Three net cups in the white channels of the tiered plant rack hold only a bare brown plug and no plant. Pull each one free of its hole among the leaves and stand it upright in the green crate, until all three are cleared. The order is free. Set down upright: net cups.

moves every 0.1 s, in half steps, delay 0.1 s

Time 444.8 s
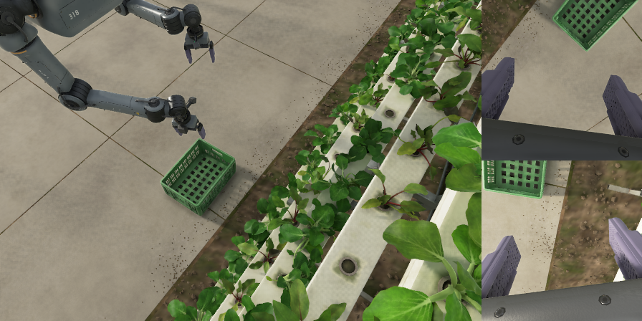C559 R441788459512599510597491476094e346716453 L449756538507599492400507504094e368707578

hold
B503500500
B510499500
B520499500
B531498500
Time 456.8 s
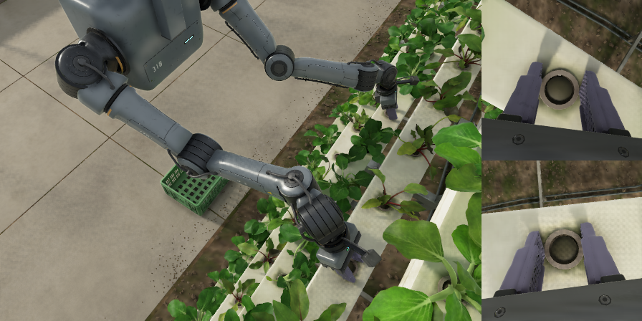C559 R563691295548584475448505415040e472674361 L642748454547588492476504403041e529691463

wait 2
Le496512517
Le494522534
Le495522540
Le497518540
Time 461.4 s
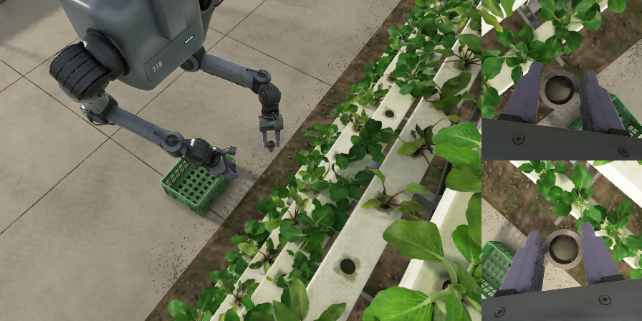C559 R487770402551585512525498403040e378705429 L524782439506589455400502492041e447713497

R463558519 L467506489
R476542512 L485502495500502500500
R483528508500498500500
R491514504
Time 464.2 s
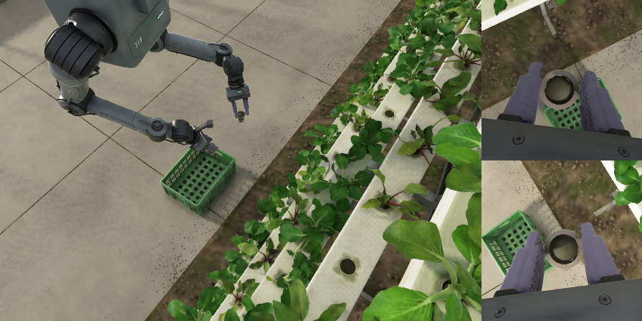C559 R462783446544585529555500417040e355703438 L491783486515589456406500467041e403712527

B436521574
B438521572
B441520568
B445518563
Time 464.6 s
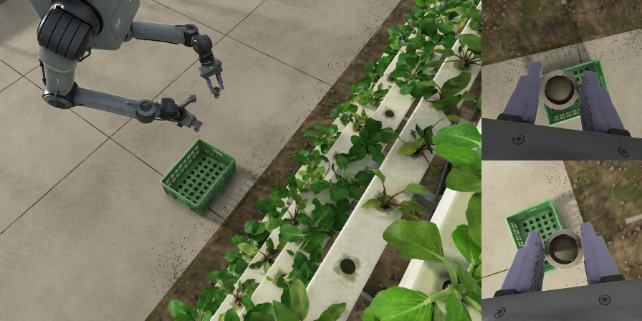C559 R442783476537585538573500431040e339703444 L461783522525589461416500446041e366712542

B451516557
B458515549
B465513541
B474510531
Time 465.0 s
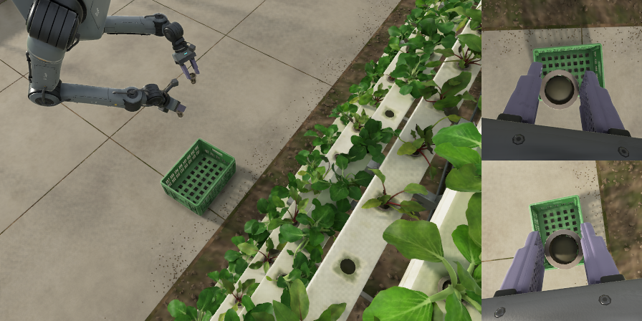C559 R422783496529585544584500445040e326703446 L432783544531589466426500432041e335712547

B483506520
B492503510
hold
hold
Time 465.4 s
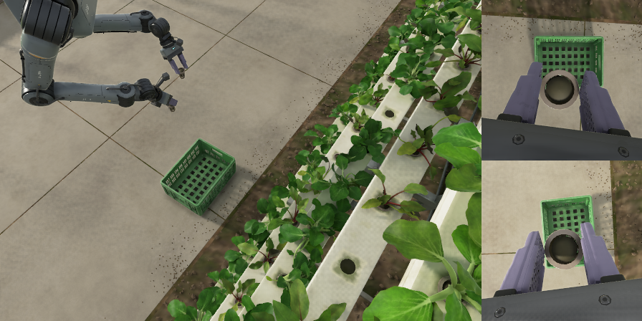C559 R413783503526585546587500451040e321703447 L420783551534589468431500427041e323712548

hold
hold
hold
R500502500 L500502500
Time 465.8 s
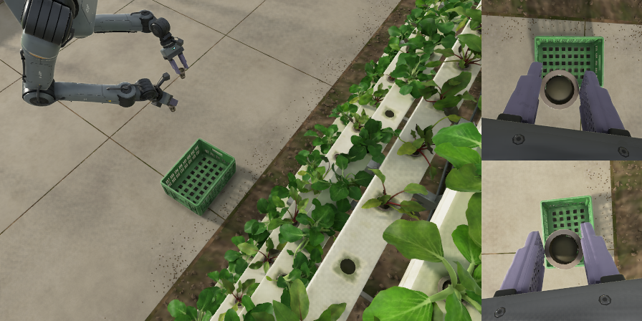C559 R414783503526585546587500451040e322703447 L421783551534589468431500427041e324712548

R500508500e500508500 L500508500e500508500
R500516500e500518500 L500516500e500518500
R500522500e500526500 L500522500e500526500
R500528500e500530500 L500528500e500530500
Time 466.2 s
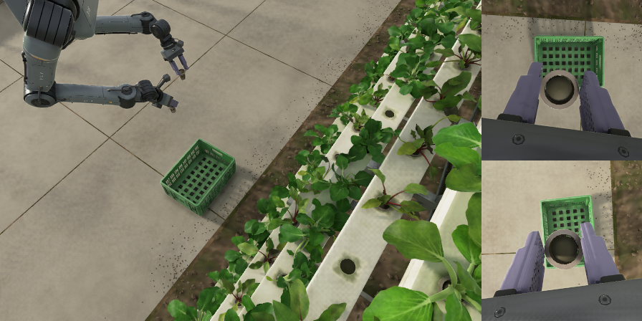C559 R414785503526585546587500451040e322705447 L421785551534589468431500427041e323714548

R500536500e500536500 L500536500e500536500
R500544500e500540500 L500544500e500540500
R500550500e502542501 L500550500e500542502
R500548500e502542501 L500550500e500540502
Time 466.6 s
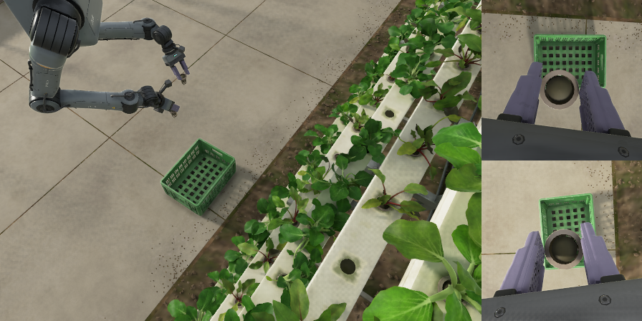C559 R413794503526585546587500451040e322713447 L421794551533589468431500427041e323721548

R500542500e502540500 L500542500e500540500
R500538500e500540500 L500536500e500540500
R500542500e500540500 L500540500e500540500
R500540500e500540500 L500540500e500540500
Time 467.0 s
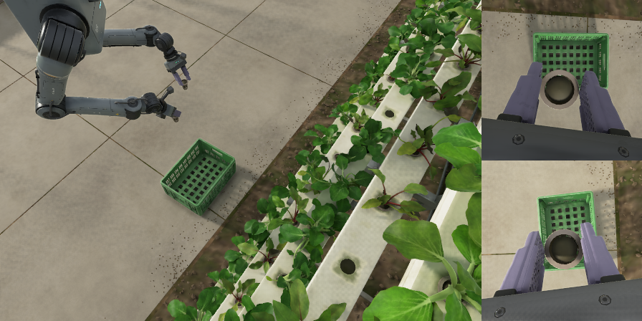C559 R414804503526585546587500451040e322722447 L421804551533589468431500427041e323730549

R500538500e500540500 L502538500e500540500
R500536500e498540500 L500538500e500540500
R500540500e500540500 L500540500e500540500
R500540500e500540500 L500540500e500540500
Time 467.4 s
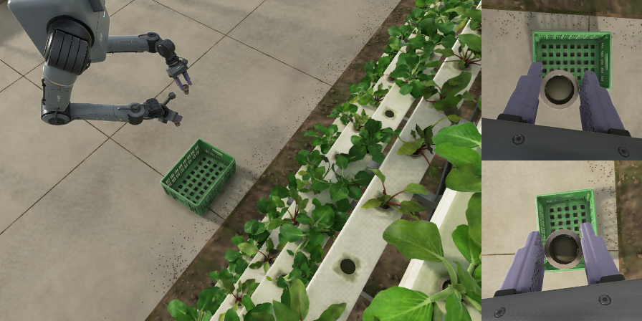C559 R414813503526585546587500451040e322731447 L421813551534589468431500427041e323739549

R500542500e500540500 L500540500e500540500
R500540500e500540500 L500540500e500540500
R500538500e500540500 L500538500e500540500
R500538500e498540499 L500538500e500540500
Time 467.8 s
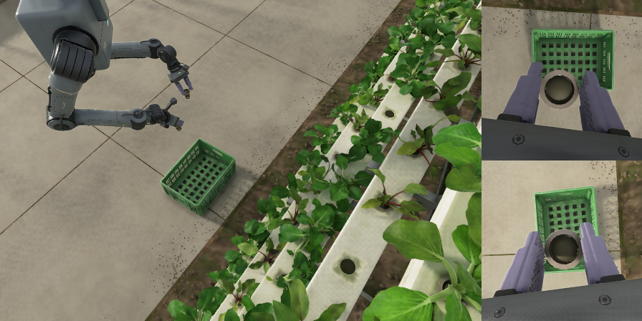C559 R414822503526585546587500451040e322740447 L421822551534589468431500427041e323748549

R500540500e500540500 L500542500e500540500
R500540500e500540500 L500542500e500540500
R500538500e500540500 L500538500e500540500
R500540500e500540500 L500540500e500540500
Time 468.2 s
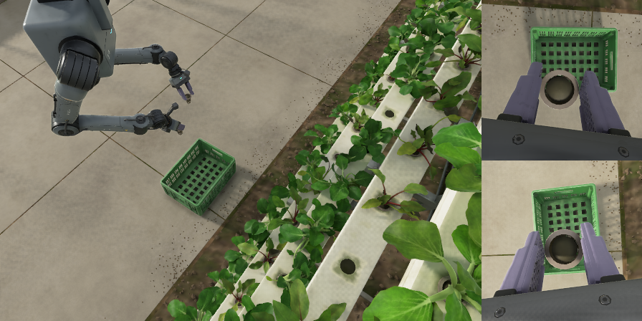C559 R414831503526585546587500451040e322749447 L421831551534589468431500427041e323757549

R500540500e500540500 L500540500e500540500
R500542500e500540500 L500540500e500540500
R500538500e500540500 L500538500e500540498
R500538500e500540500 L500538500e500540500
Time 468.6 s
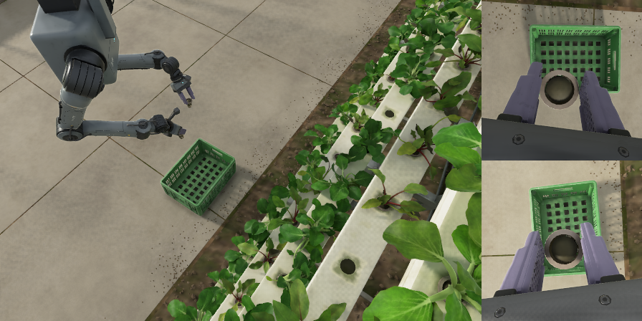C559 R414840503526585546587500451040e322758447 L421840551534589468431500427041e323766549

R500540500e500540500 L500540500e500540500
R500540500e500540500 L500540500e500540500
R500538500e498540500 L500538500e500540500
R500540500e498540500 L500538500e500540500
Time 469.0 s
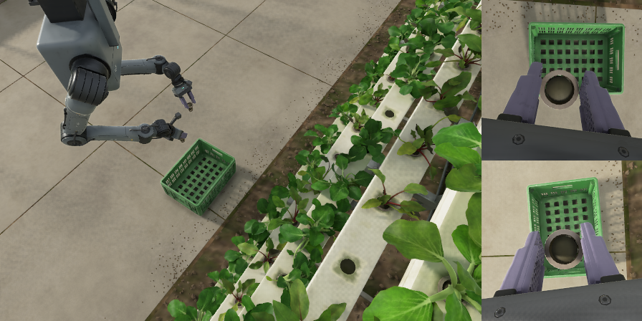C559 R414849503526585546587500451040e322766447 L421849551534589468431500427041e323775549

R500542500e500540500 L500542500e500540500
R500540500e500540500 L500540500e500540500
R500540500e500540500 L500540500e500540500
R500538500e500540498 L500538500e500540500
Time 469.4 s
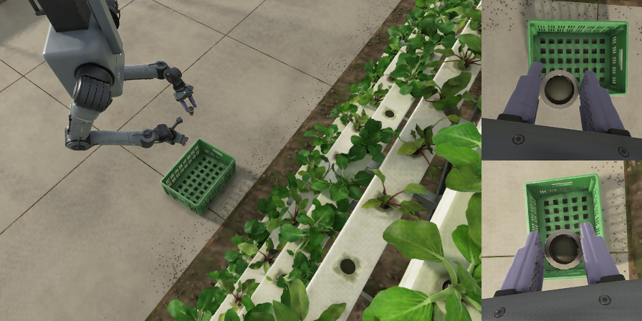C559 R414858503526585546587500451040e322775447 L421858551534589468431500427041e323784549

R500536500e498540499 L500536500e500540498
R500530500e496538499 L500530500e501540496
R500524500e496532501 L500524500e501534496
R500516500e498520500 L500518500e500522498
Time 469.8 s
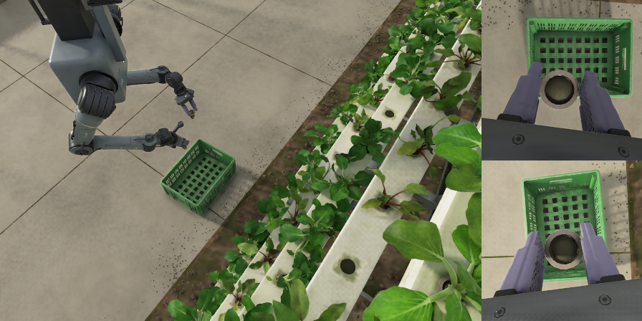C559 R414865503526585546587500451040e322784447 L421865551534589468431500427041e323793548

R500510500e500510500 L500510500e500510500
hold
hold
hold
R500502500 L500504500
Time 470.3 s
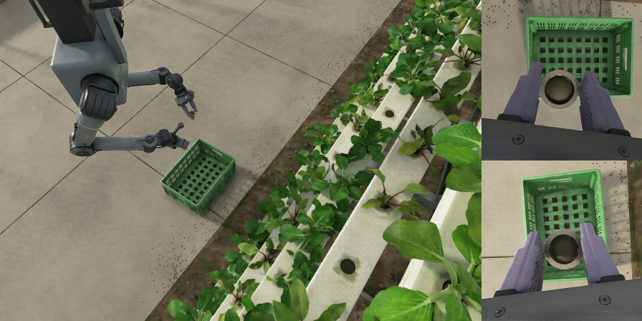C559 R413867503526585546587500451040e321787447 L421867551534589468431500427041e323796548

R500508500 L500508500
R500514500e500514500 L500514500e500514500
R500522500e498524500 L500522500e500526500
R500528500e498532500 L500528500e500532498
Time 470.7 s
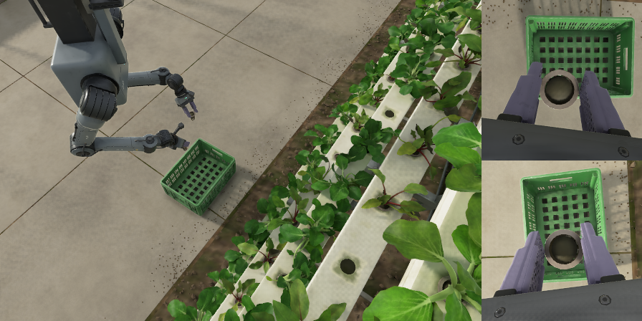C559 R414868503526585546587500451040e322788447 L421868551534589468431500427041e323797548

R500534500e500536500 L500534500e500536500
R500542500e500540500 L500542500e500540500
R500548500e502542500 L500548500e500542502
R500550500e504544499 L500550500e499542502
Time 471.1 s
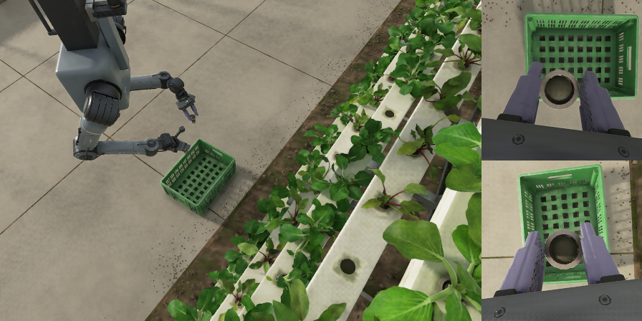C559 R413876503526585546587500451040e322796447 L421876551533589468431500427041e323805548

R500546500e502542500 L500546500e499542502
R500544500e500542502 L500544500e500540500
R500542500e500540502 L500542500e500540500
R500540500e500540500 L500540500e500540500
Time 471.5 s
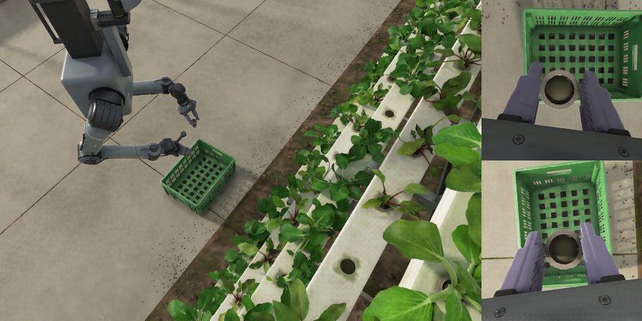C559 R413887503526585546587500451040e322805447 L421887551533589468431500427041e323814549

R500538500e500540498 L500538500e500540500
R500540500e500540500 L500540500e500540500
R500540500e500540500 L500538500e500540500
R500540500e500540500 L500540500e500540500
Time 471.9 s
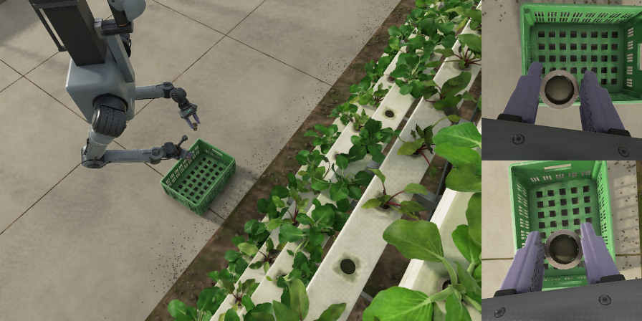C559 R414896503526585546587500451040e322814447 L421896551533589468431500427041e323823549

R500540500e500540500 L500540500e500540500
R500538500e500540500 L500540500e500540500
R500538500e498540500 L500538500e500540500
R500542500e500540500 L500540500e500540500
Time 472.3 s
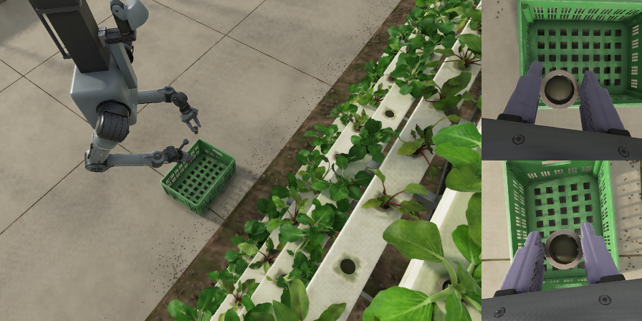C559 R414904503526585546587500451040e322823447 L421905551534589468431500427041e323832549

R500540500e500540500 L500540500e500540500
R500538500e500540500 L500540500e500540500
R500542500e500540500 L500542500e500540500
R500540500e500540500 L500540500e500540500
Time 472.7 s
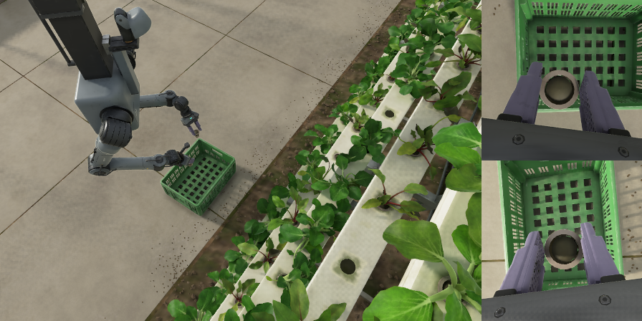C559 R414913503526585546587500451040e322832447 L421914551534589468431500427041e323841549

R500538500e498540500 L500538500e500540500
R500540500e500540500 L500538500e500540500
R500538500e500540500 L500538500e500540500
R500538500e500540500 L500540500e500540500
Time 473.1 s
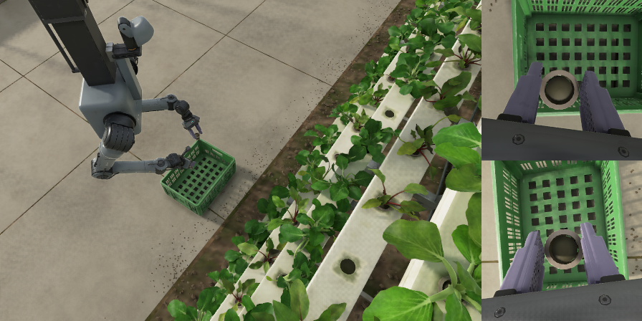C559 R414922503526585546587500451040e322841447 L421922551534589468431500427041e323850549

R500540500e500540500 L500540500e500540500
R500540500e500540500 L500540500e500540500
R500542500e500540500 L500542500e500540500
R500540500e500540500 L500540500e500540500
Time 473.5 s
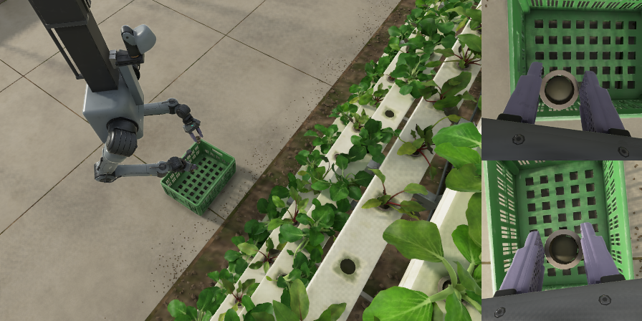C559 R414931503526585546587500451040e322850447 L421931551534589468431500427041e323859549

R500538500e500540500 L500538500e500540500
R500540500e500540500 L500538500e500540500
R500542500e500540500 L500542500e500540500
R500540500e500540500 L500540500e502540500
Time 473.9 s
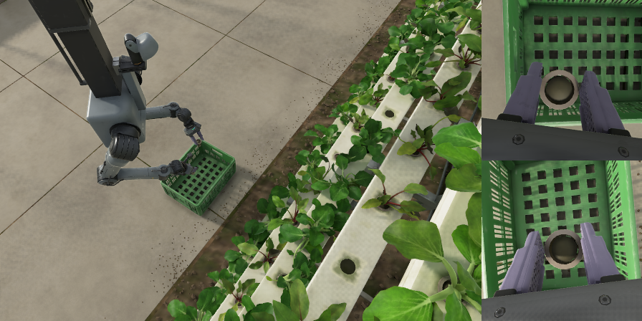C559 R413940503526585546587500451040e322859447 L421940551534589468431500427041e323867549

R500536500e498538500 L500536500e501540498
R500532500e498538499 L500532500e501540498
R500526500e496534499 L500526500e501536498
R500518500e498524499 L500518500e501524498
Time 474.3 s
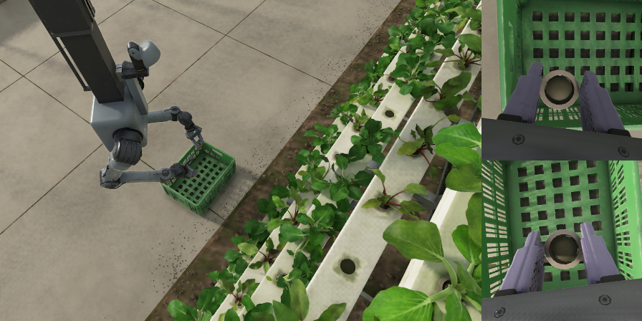C559 R414948503526585546587500451040e322868447 L421948551534589468431500427041e323876548

R500510500e500512500 L500510500e500512500
hold
hold
R504514507 L506514490
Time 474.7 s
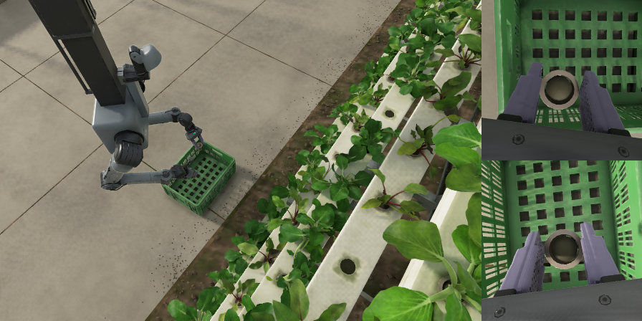C559 R413951503526585546587500451040e321871447 L421951551534589468431500427041e323880548

R509532514 L511528477
R515550519 L516544463
R515566519 L519560459
R512582518 L518576461
